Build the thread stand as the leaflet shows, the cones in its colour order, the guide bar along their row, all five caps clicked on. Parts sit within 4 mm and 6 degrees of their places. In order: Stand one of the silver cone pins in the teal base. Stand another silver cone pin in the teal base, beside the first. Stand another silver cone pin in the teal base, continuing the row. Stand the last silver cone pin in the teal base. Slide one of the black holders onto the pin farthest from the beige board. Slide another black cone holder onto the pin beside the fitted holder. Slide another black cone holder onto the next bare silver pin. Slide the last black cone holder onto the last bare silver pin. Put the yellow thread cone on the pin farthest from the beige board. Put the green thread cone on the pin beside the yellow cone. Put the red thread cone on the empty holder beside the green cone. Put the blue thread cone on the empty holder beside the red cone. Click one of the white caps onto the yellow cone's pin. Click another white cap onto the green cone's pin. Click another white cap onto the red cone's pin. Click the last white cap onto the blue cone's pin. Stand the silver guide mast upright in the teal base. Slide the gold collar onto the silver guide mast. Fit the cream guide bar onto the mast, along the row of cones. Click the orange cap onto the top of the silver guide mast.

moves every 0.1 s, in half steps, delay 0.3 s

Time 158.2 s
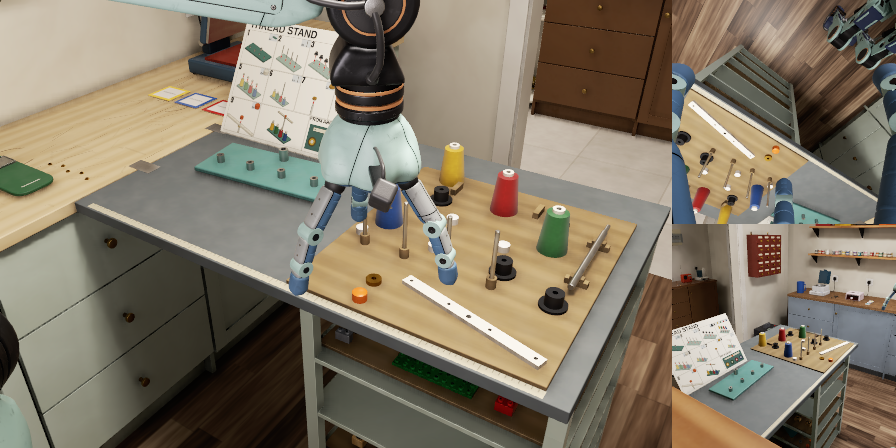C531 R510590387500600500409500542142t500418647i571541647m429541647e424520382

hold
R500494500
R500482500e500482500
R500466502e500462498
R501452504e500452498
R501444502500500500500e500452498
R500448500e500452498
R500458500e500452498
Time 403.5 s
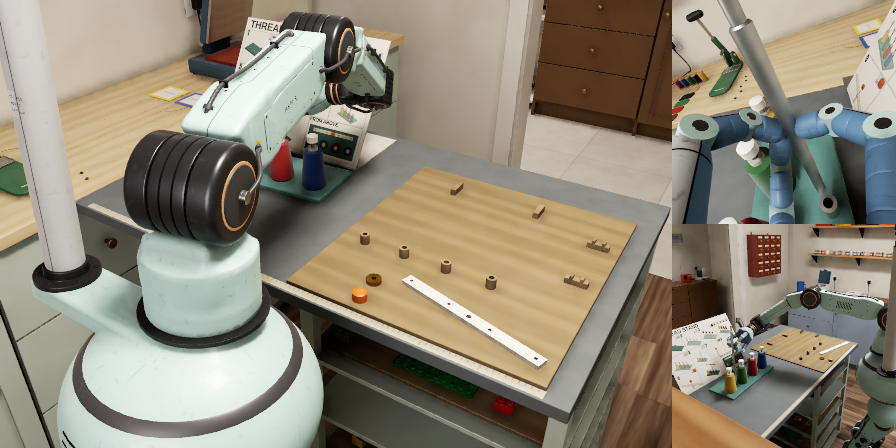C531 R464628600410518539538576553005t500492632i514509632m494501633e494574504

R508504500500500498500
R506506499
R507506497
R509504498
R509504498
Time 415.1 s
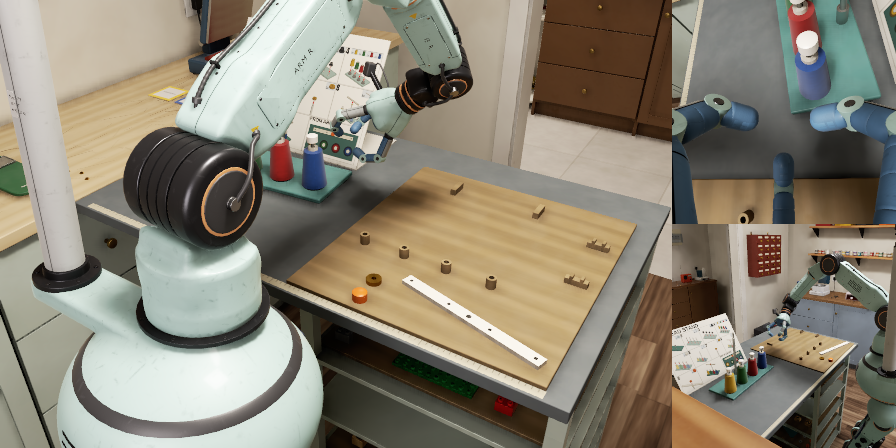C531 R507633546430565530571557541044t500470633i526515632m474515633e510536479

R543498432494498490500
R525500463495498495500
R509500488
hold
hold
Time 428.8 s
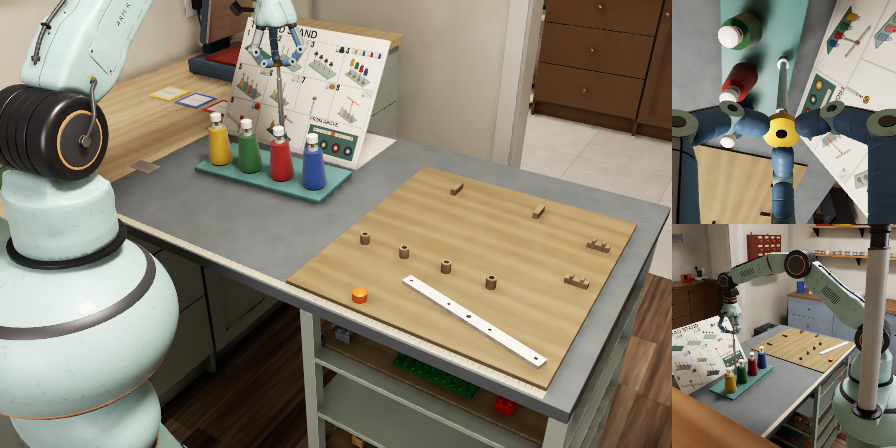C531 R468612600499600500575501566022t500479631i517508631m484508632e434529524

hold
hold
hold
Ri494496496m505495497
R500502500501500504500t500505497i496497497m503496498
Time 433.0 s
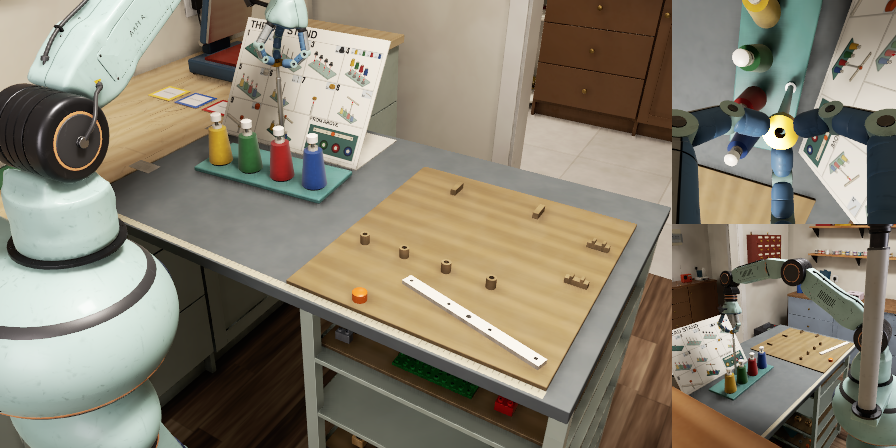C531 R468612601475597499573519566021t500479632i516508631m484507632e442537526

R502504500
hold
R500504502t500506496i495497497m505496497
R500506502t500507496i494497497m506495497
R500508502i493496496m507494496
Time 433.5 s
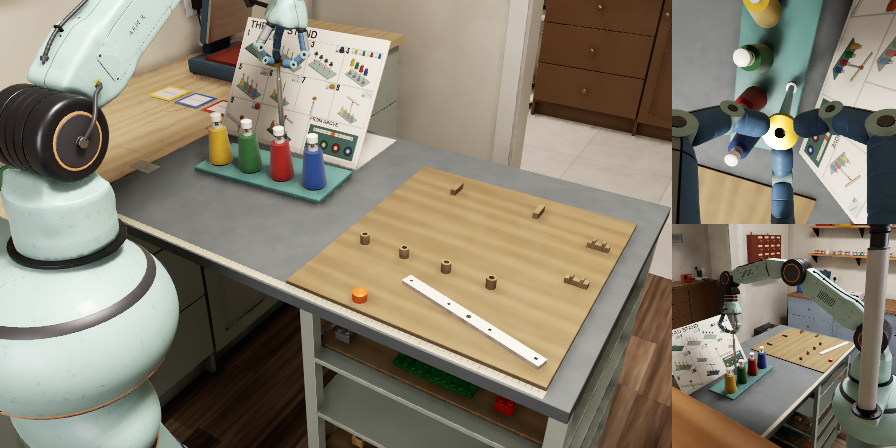C531 R468612600475597499573519566021t500479632i516508631m484507632e442537526

R500512500
R500514500
R500500502m506495497
R500500502
hold
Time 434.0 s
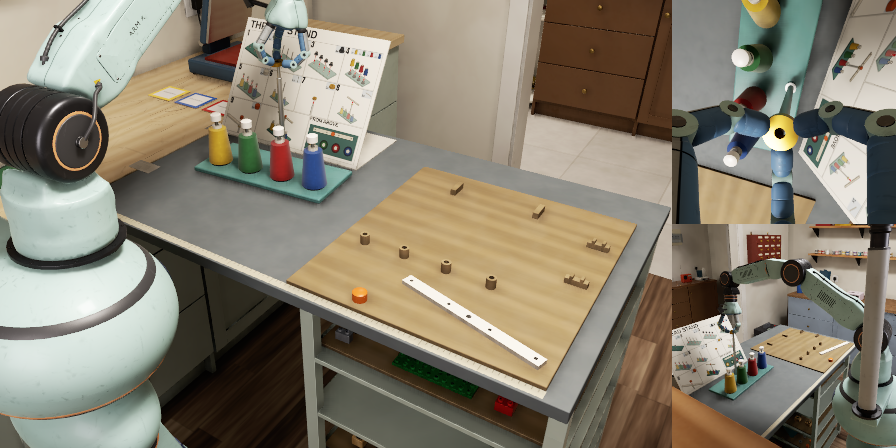C531 R468612601476597499573519566021t500479632i516507631m485507631e442537527

hold
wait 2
R500502500
R500502498497500505500
R500502498496500509500
R502500500495500511500i495497497m505496498
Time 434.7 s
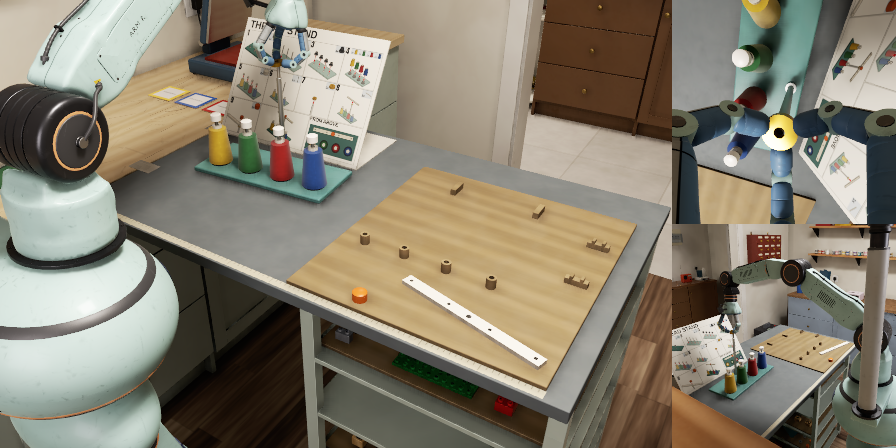C531 R468612601475597498573519566021t500479632i516507631m485507631e442537527

R500500502495500511500t500508495i494496496m506495497
R500502500t500507495i495497497m505496498
Rt500506496i496498498m504497498
hold
R502504500i497498498m503497498
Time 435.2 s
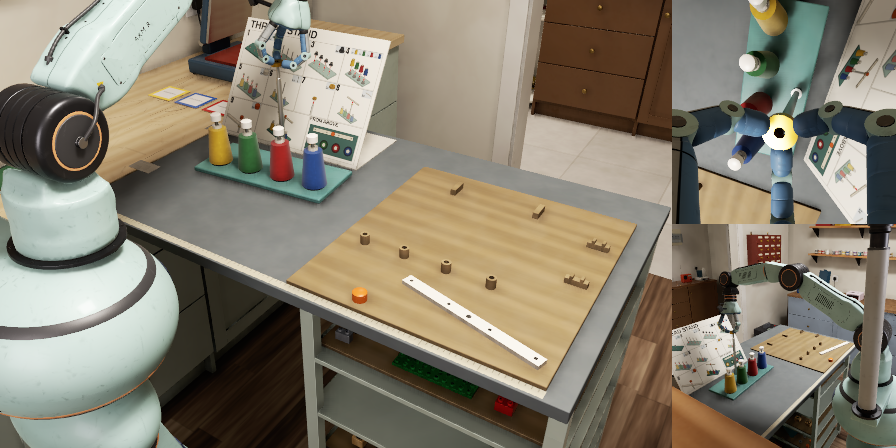C531 R468612600468595495571527565021t500479632i516507631m484507632e445543529

Rt500507496i496497498m504496498
R501504502t500507495i495497497m505495497
R499506504t500508495i494496496m506495496
R498506501
Rm506495497
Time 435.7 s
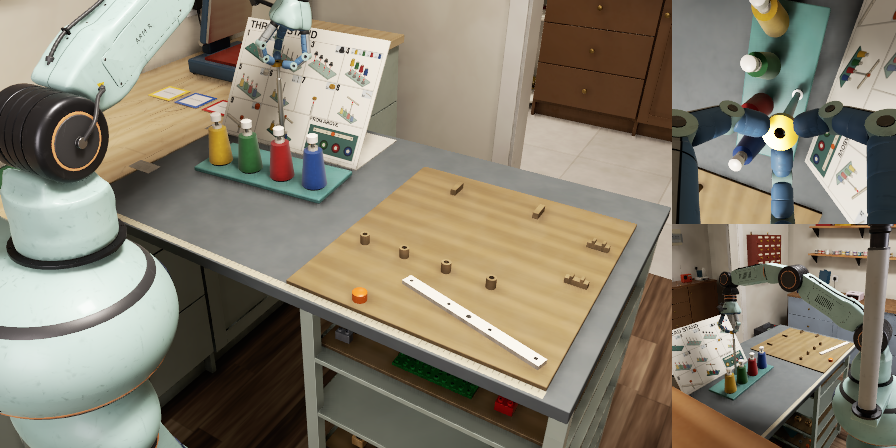C531 R468612600468594495570528565021t500479632i516508631m484507632e445544529

R498506500
R500510500
R502512500
R500500502
R500500502
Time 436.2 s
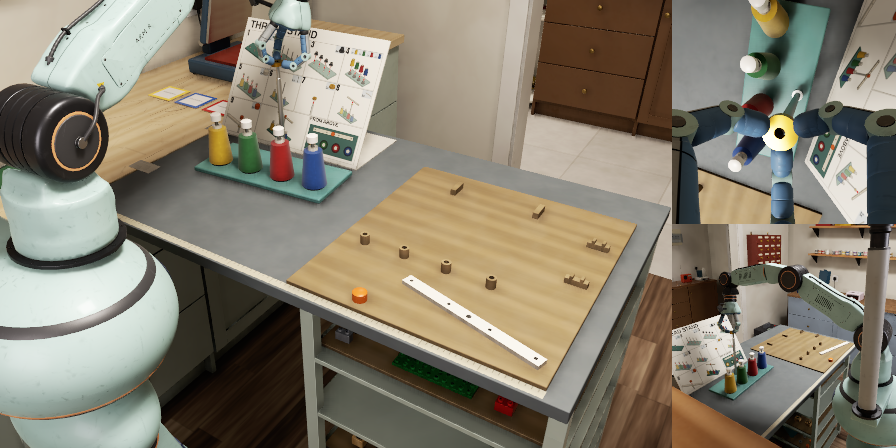C531 R468612600468594495570528565021t500479632i516508631m485507631e445544529

hold
hold
hold
hold
hold
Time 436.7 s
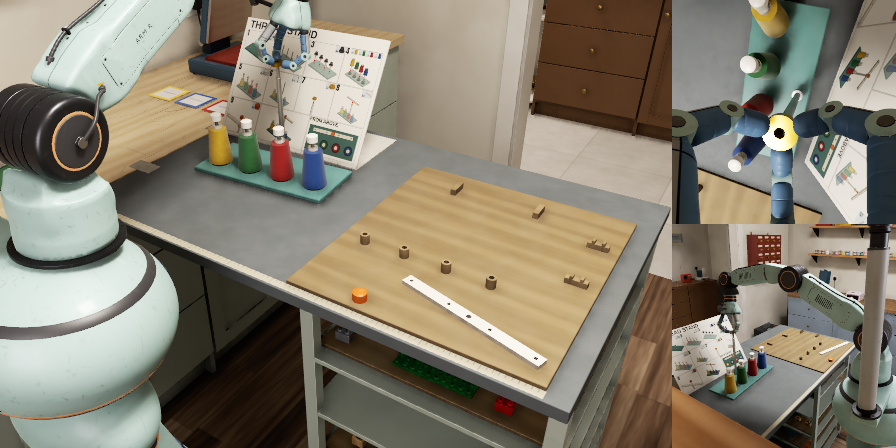C531 R468612600468594495570528565021t500479632i516507631m484507631e445544529

R500502498500500502500
R500502498497500503500
hold
R502504500
hold
R500504502
R498506501
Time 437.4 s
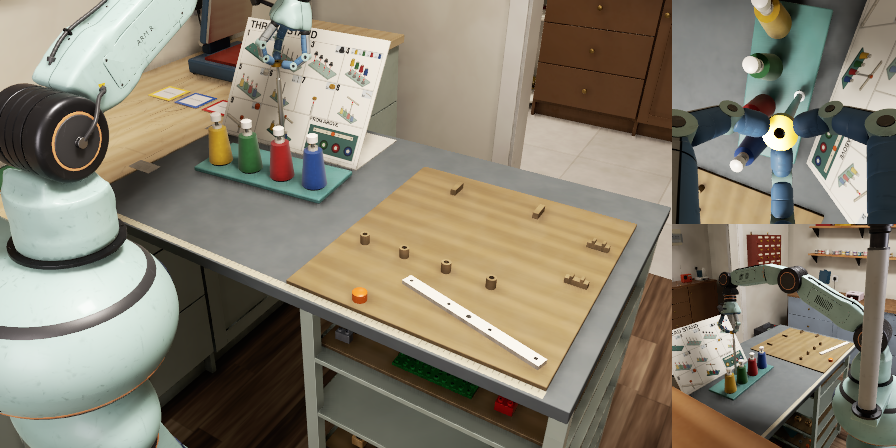C531 R468612600466594494570530565021t500479632i516507631m484507631e446545530

hold
R498506500
hold
R500508498
R502508499
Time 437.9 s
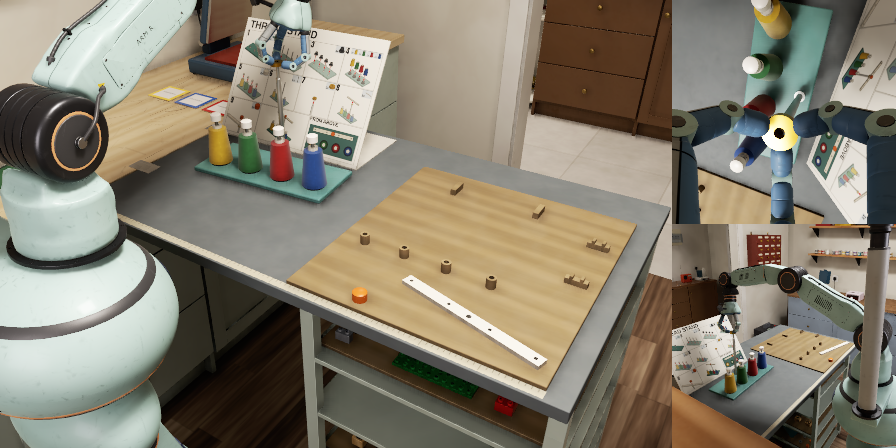C531 R468612600466594494570530565021t500479632i516507631m484507631e445545530

R502510500
R501514502
R500518502
R500500502i494497498m505496499
Rt500507497i491497496m509497496
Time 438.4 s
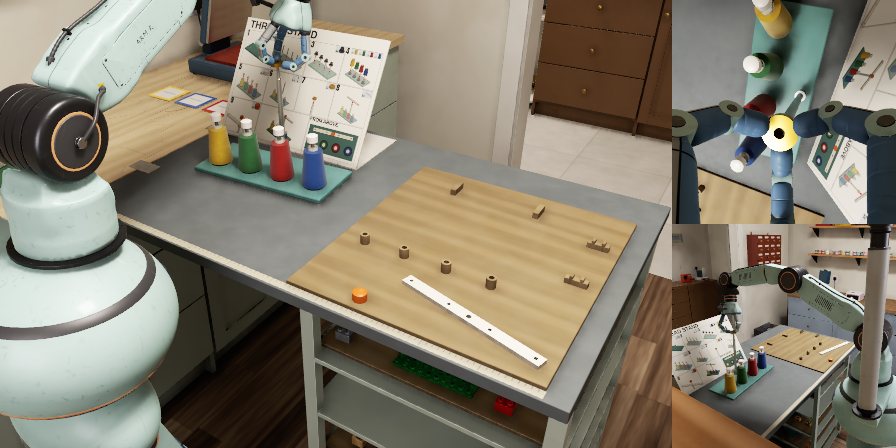C531 R468612600466594494570530565021t500479631i516507631m485507631e446545529

hold
hold
hold
hold
hold
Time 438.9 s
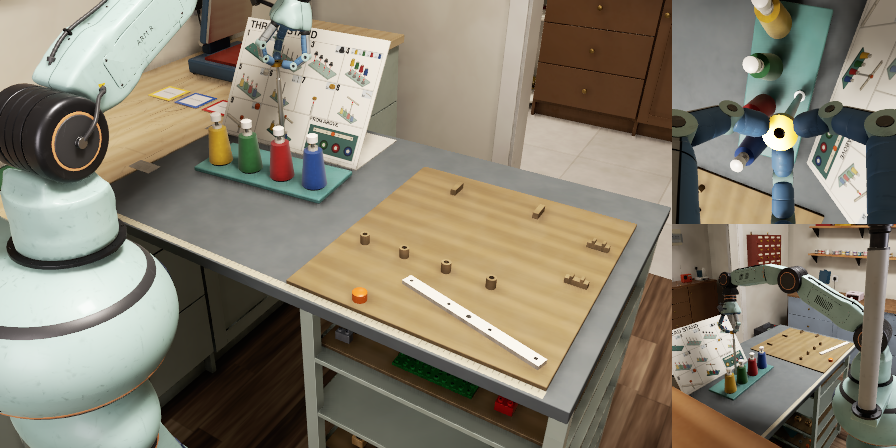C531 R468612600466594493570530565021t500479632i516508632m485507631e446545530

R502502499501500504500
R503502497501500506500
R503504497
R500504500
R498504500
hold
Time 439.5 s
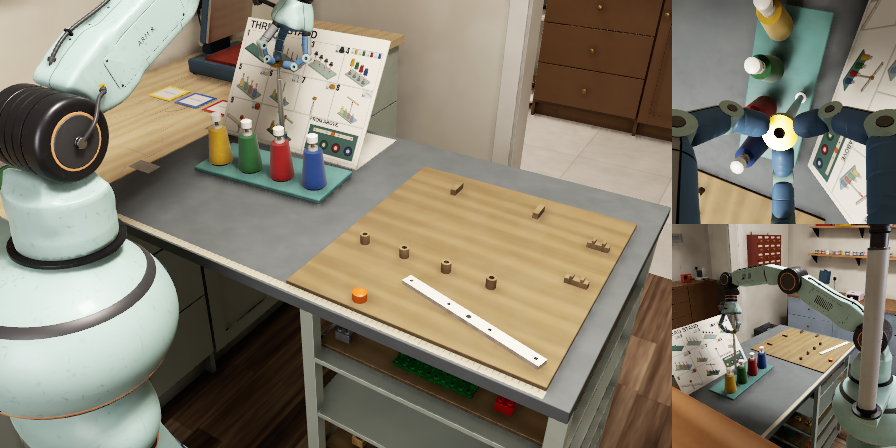C531 R468612600464593494569531565020t500479632i516508631m485507631e446546529

R500506500
R500506498
R502506500
R501508502
Ri492496495m507495496
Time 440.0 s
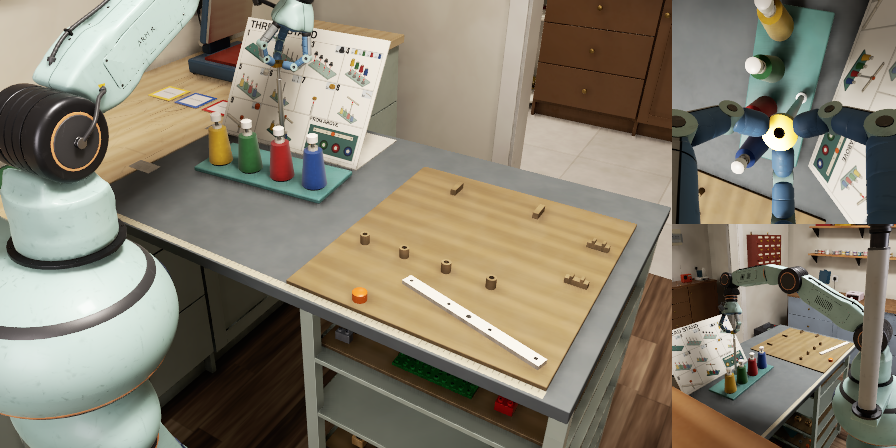C531 R468612599464593494569531565020t500479632i516507631m486507630e447546529

R500508502
R500512502
R498514500
R500500500
Rm506497499
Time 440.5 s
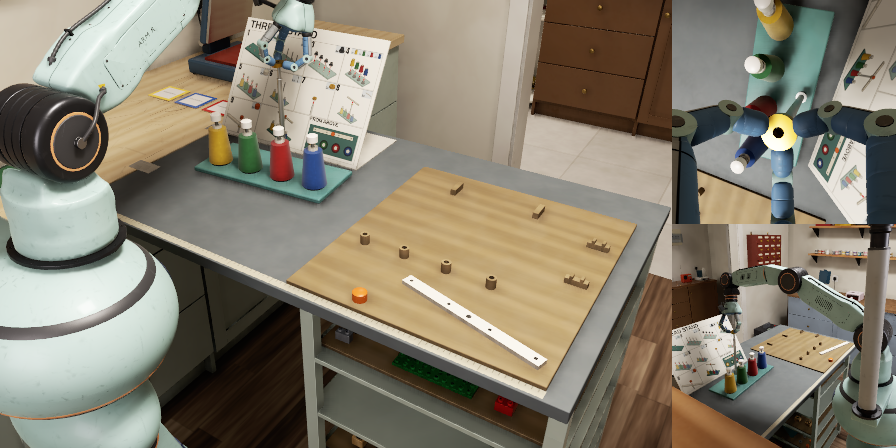C531 R468612599464593494569531565020t500478632i516507631m486507630e447546529

hold
hold
hold
hold
Rt500506496i495497496m504498498
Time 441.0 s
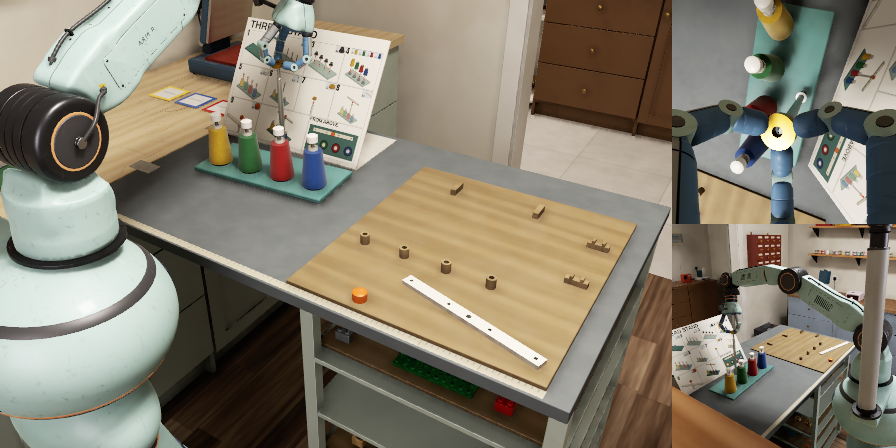C531 R468612599464593494569532565021t500478633i515508631m486506630e447546529

R498500501497500503500i496497497m504498499
R497502503494500507500
R499502504494500509500
R499504504493500511500t500507496i495496496m505496497
R499504504491500510500i494495495
R499504504492500508500t500508495i493495494m507495496
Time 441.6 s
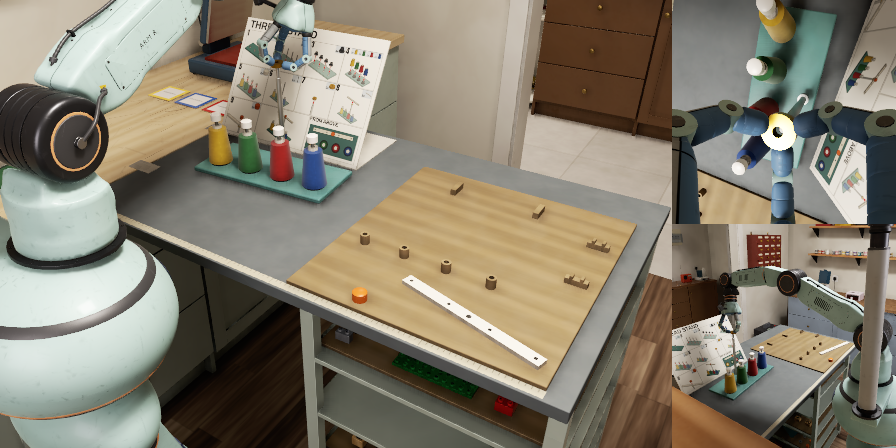C531 R468612600461592492568534564021t500478632i516508631m485507631e448549531

R498504500i493495495
R499504498m506496497
R500504498
Rt500508495i494496496m505497498
R502506500t500509495i493495496
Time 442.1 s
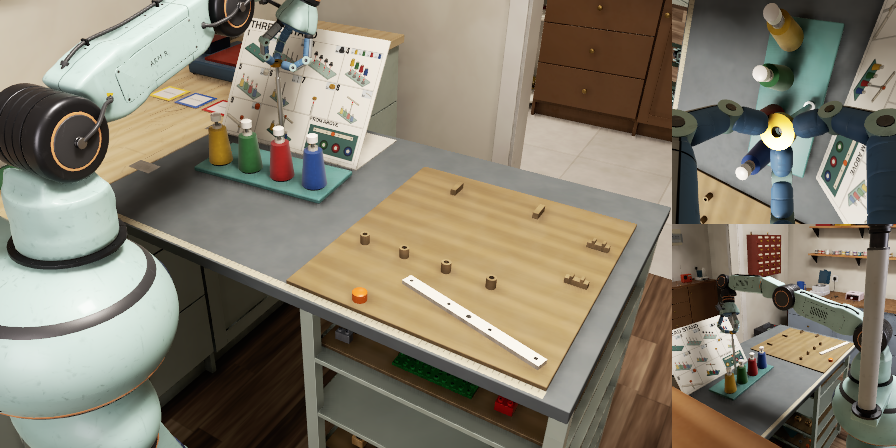C531 R467612600455588487565543562021t500478633i516507631m486506630e451563535

R501506502
Rt500509494
R500506502
R498508501
R498508500
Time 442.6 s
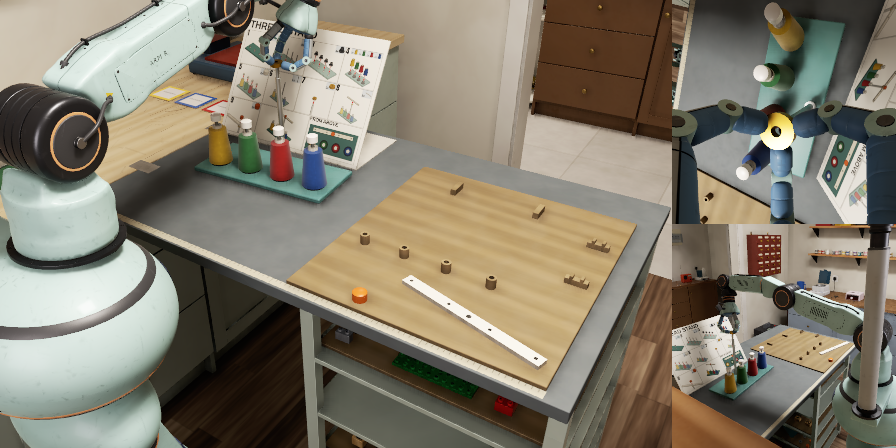C531 R468612600455588487565543562021t500478633i516507631m486506630e451564535

R500510500
R502506500t500508495i495497497m503497499
R502508500t500506496i497498498m502498500
R500510500
R500512500t500507495i496497497m503497499
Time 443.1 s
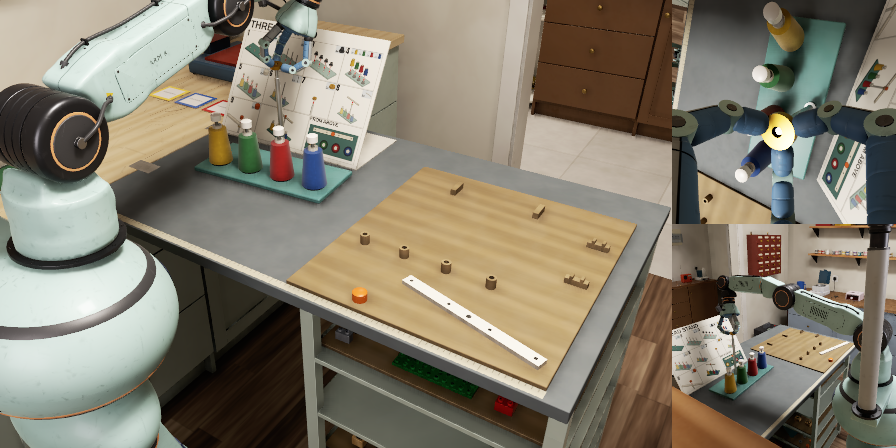C531 R467614600455588486565543562020t500478633i516507631m486507631e451564535

R502514500t500508495i495496496m504496498
R502516500t500509495i494495496
R500514502m505495498
R500512502
R500512502m504495498
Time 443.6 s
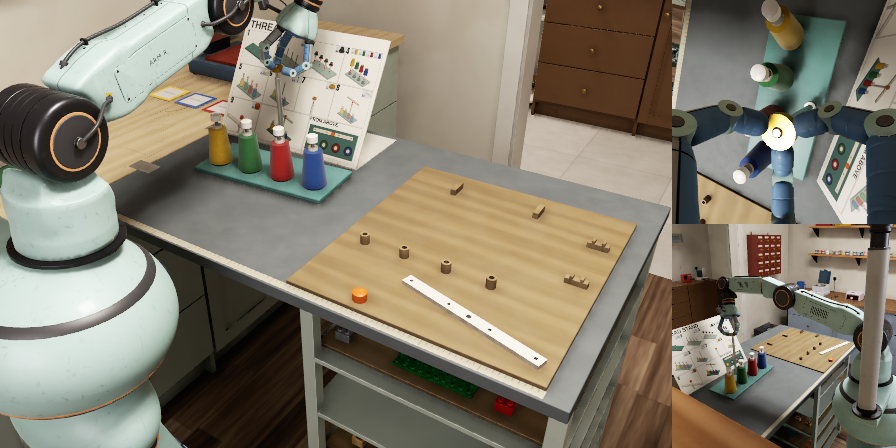C531 R467616600455588486565543562020t500478632i516507631m486507631e451563535

R502510500
R502510500
hold
R500506502
hold
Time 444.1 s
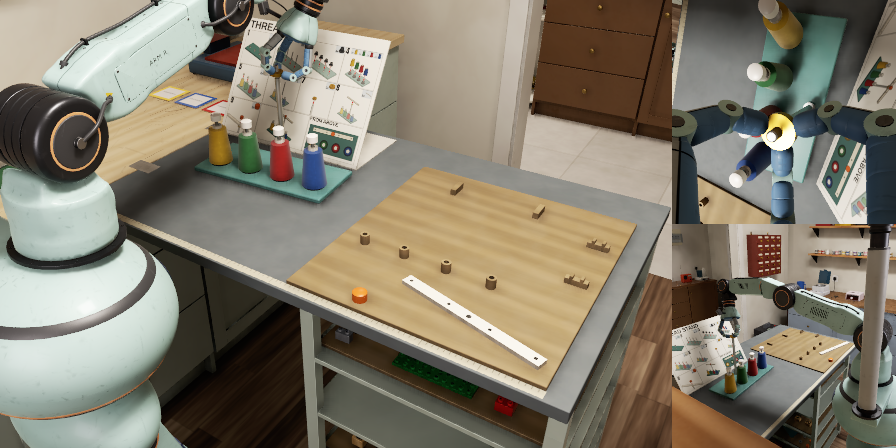C531 R468618600455588486565543562020t500478632i516507631m486506631e451563535

hold
R500500500t500507496i496496497m503496498
R500498500t500502499i498499499m501499500
Rt500499500i501501500m499500500
R500492500t500497500i503502500m497502500
R506472491t500495500i505503500m496503500
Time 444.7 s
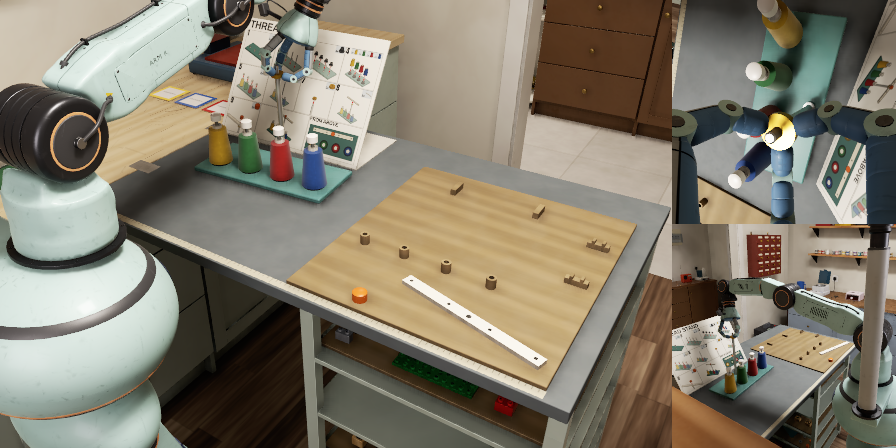C531 R468619600455588486565543562020t500478632i516507631m486506631e451563535

R516452475t500492500i509506500m490507500
R535454440501500496500t500495500i507505501m491506501
R553468408501500494500i505504501
R560486393501500494500m497502501
R566502388502500492500
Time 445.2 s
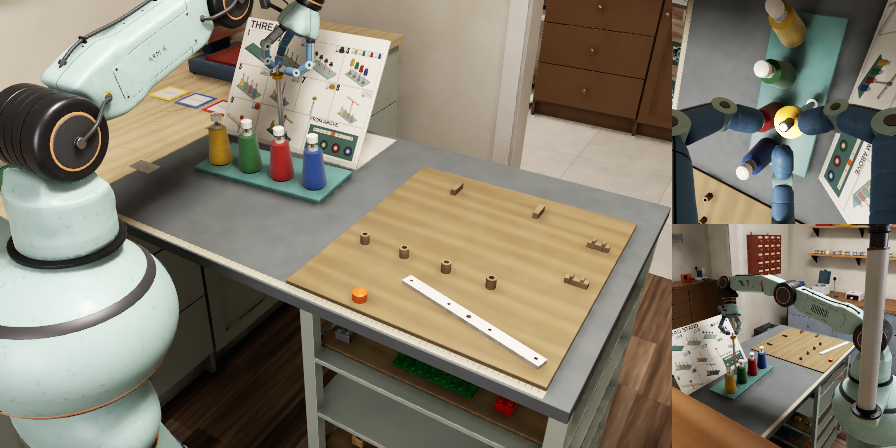C531 R469613598455588487566543562032t500473633i521510632m481510631e451559533

R565514390502500490500
R565518392500500490500i500501500
R565522392501498488500
R565526390503498488500
R563528392503500488500
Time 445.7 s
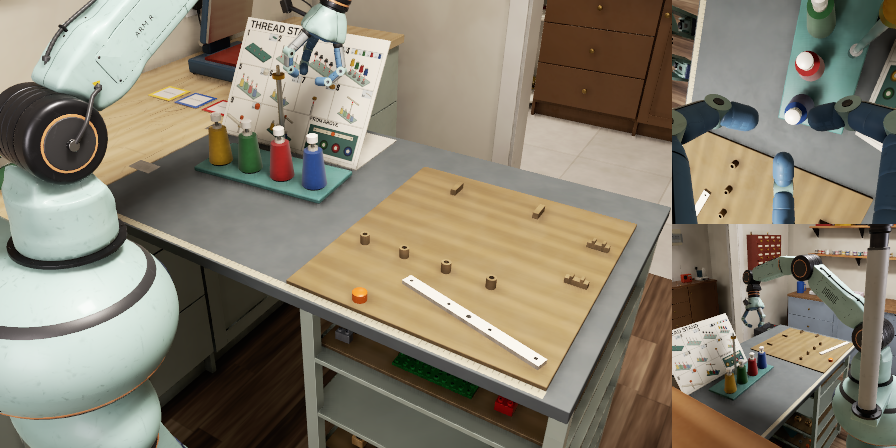C531 R486610570460591489569537563043t500470633i525514632m475514632e454532514

R562532394501500488500
R562534395501498486500
R562536395503500486500
R560538395503500486500
R559540397501500486500
